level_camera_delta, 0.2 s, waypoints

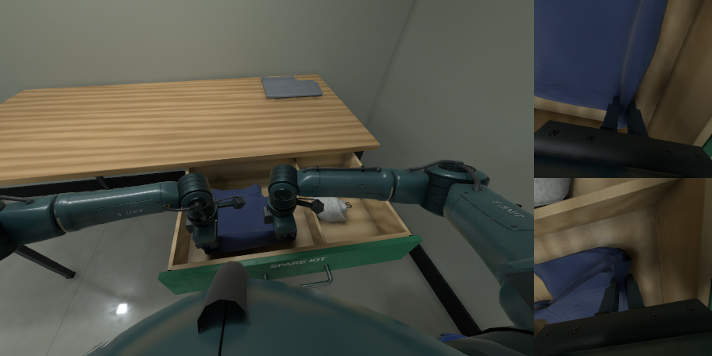R 36 520 291, 1 100 0, 15 0 -99, 14. L -147 521 267, 0 100 1, 15 1 -99, 14. Base. Head -9 46. Camera 1238, 0 72 70, 100 0 0

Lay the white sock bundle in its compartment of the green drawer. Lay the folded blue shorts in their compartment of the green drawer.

R500500497500500500509 L501500497500500500509 B500499500 E500499
